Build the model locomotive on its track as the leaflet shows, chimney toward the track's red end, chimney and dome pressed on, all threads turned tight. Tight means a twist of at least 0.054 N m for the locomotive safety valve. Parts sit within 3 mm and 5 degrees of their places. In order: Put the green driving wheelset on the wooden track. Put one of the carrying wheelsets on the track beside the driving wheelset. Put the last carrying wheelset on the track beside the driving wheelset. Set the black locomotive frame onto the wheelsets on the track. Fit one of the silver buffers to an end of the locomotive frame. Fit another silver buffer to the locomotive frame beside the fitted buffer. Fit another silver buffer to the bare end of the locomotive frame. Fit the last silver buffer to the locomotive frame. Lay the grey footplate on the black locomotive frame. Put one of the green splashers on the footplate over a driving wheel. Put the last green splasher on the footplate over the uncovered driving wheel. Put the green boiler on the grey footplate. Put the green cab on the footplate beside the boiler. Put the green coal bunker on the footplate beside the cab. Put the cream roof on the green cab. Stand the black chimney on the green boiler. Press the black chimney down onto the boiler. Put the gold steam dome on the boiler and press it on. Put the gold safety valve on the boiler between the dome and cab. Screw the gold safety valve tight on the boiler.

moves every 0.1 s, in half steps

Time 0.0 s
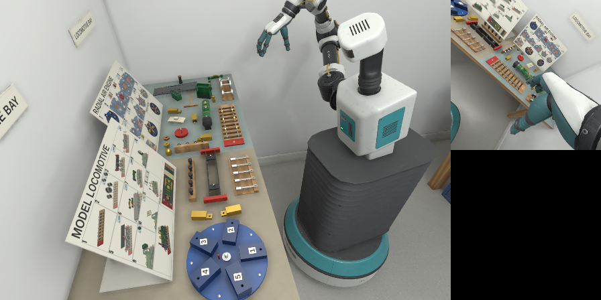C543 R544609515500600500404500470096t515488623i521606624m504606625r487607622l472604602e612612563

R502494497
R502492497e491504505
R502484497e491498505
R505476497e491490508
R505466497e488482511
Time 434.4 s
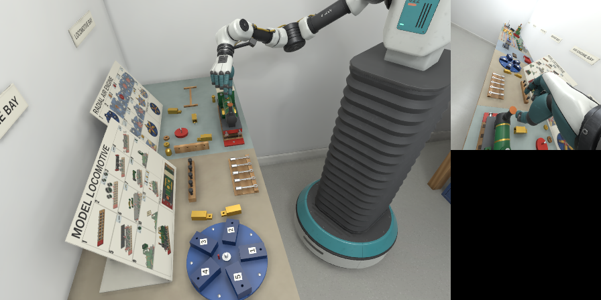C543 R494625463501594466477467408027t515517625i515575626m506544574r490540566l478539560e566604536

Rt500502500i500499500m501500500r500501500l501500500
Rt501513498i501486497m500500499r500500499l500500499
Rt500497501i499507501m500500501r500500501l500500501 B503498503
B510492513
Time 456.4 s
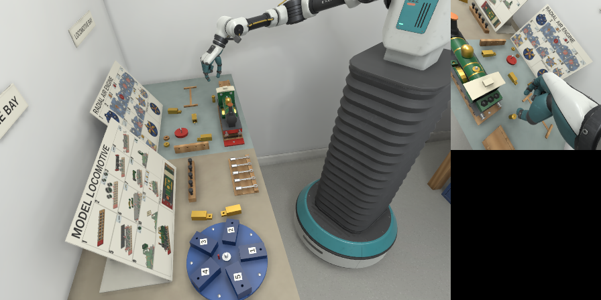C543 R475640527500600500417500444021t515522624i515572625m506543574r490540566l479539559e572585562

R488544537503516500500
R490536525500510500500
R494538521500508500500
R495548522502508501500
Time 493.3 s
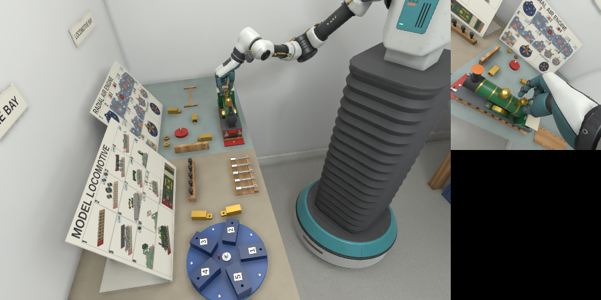C543 R491639493500600500401500487001t502535624i528558625m506545570r490541563l479541556e580617537

Rt510514498i494486496
Rt512513497i494486495
Rt513509499i495490497
Rt513509498
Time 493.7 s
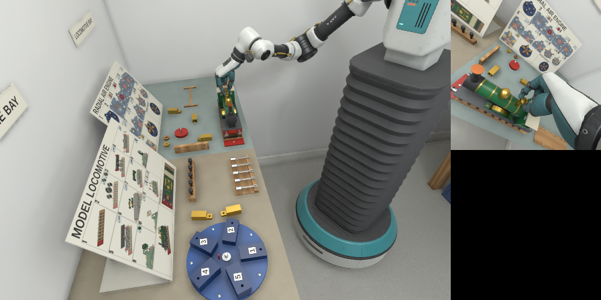C543 R491639493500600500401500488000t505537625i525556626m506545570r490541563l479541556e580617537

Rt513509497i495490495
Rt512511496i495489494
Rt512513495i495488494
Rt511514495
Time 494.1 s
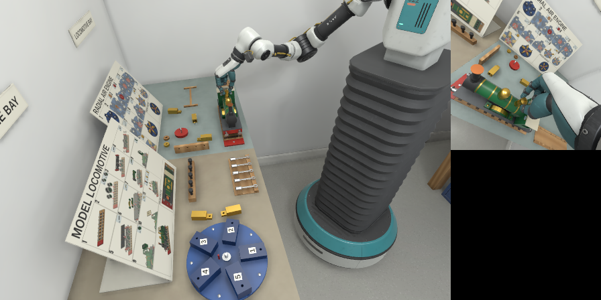C543 R491639493500600500401500487004t511533625i519559626m506545570r490541563l479541556e580617537

Ri498486495
Rt508516494
Rt507517494
Rt502498500i498503500
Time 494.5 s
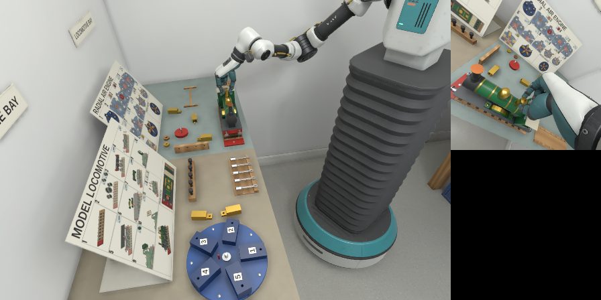C543 R491639493500600500401500488005t515533624i516560626m506545570r490541563l479541556e580617537

Rt502495500i499505500
Rt500496500
Rt495498500i505502500
Rt489502500i510498500
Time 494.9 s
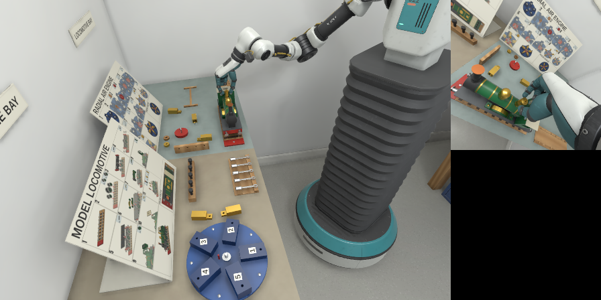C543 R491639493500600500401500487011t513528625i518564626m506545570r490541563l479541556e580617537

Rt486506500i512495500
Rt490507500i508493500
Rt499510499i501491498
Rt508513498i495487496
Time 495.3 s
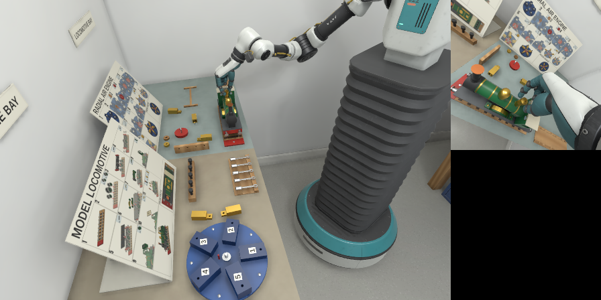C543 R491639493500600500401500487000t503537624i527556625m506545570r490541563l479541556e580617537

Rt512514497i493485495
Rt513508499i495490497
Rt513508498
Rt513509498i496490496
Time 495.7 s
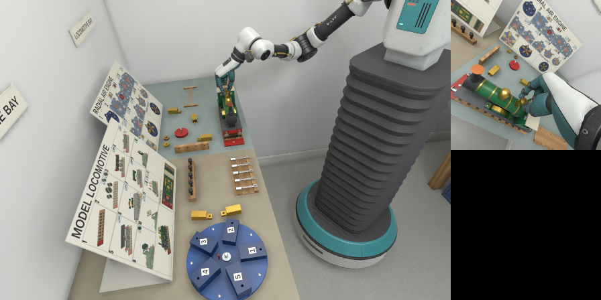C543 R491639493500600500401500488000t506536625i524556626m506545570r490541563l479541556e580617537

Rt513511497i496489495
Rt512512496i495489495
Rt512514495i496488494
Ri496487494
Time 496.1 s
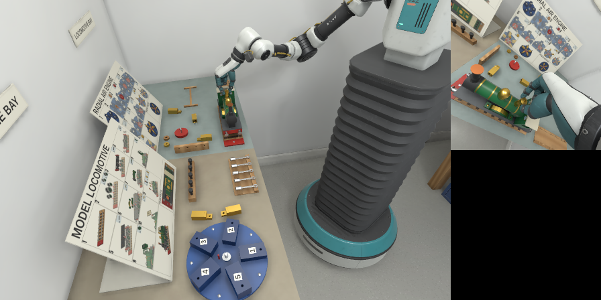C543 R491639493500600500401500488004t511533625i519559626m506545570r490541563l479541556e580617537

Rt510516494
Ri500485495
Rt502499499i499501500
Rt501496499i499504500
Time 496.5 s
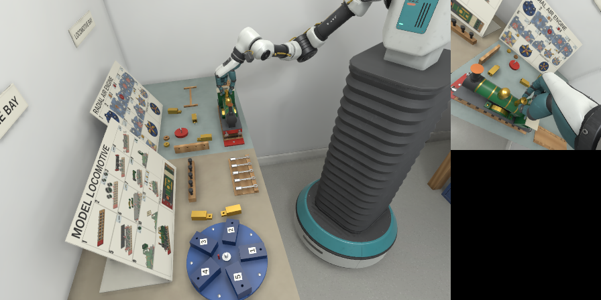C543 R491639493500600500401500487006t515531624i515561626m506545570r490541563l479541556e580617537

Rt500496500i499505500
Rt497497500i503503500
Rt491500500i508500500
Rt487504500i512496500
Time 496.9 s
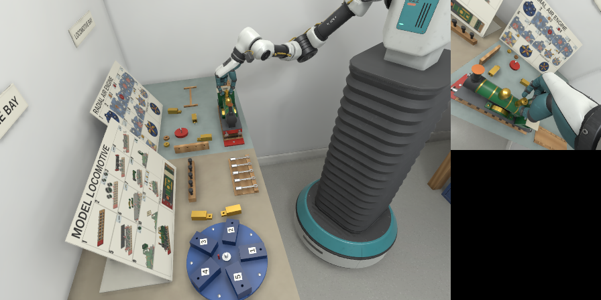C543 R491639493500600500401500487011t510529624i521564626m506545570r490541563l479541556e580617537

Rt488507500i511494500
Rt496509500i505492499
Rt505512499i497489497
Rt511514498i493485496
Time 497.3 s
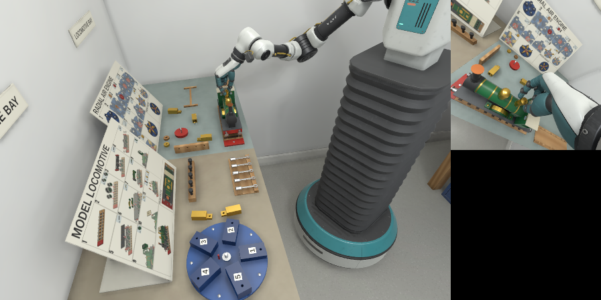C543 R491639493500600500401500488000t504537624i527555625m506545570r490541563l479541556e580617537

Rt513509499i494489497
Ri495490497
Rt513509498i496490496
Rt513511497i496489495
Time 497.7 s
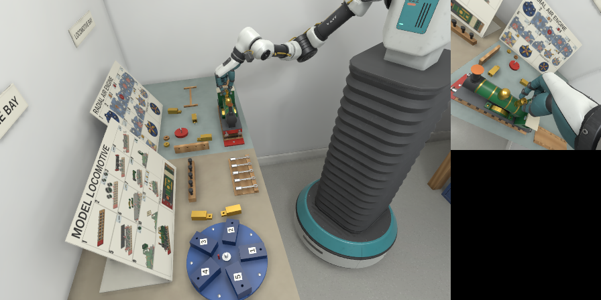C543 R491639493500600500401500487001t506535625i524556626m506545570r490541563l479541556e580617537

Rt513512495i496489494
Rt512513495i495488494
Rt511515494
hold
